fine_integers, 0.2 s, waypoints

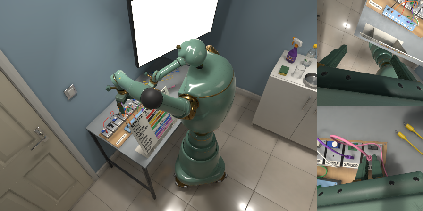R 553 -215 82, 56 5 -83, 8 -100 0, 10. L 378 288 500, 0 0 -100, 0 -100 0, 110. Base. Camera -207 951 1487, 32 -56 -77, -91 -39 -10
55269,-21455,8189,-29753,-1147,-9199,1044,37829,28761,49954,-31412,-1,40,11000,0,0,0

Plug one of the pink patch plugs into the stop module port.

55307,-21455,7443,-29748,-1129,-9149,41,37833,28768,49951,-31412,0,42,11000,6,1,0
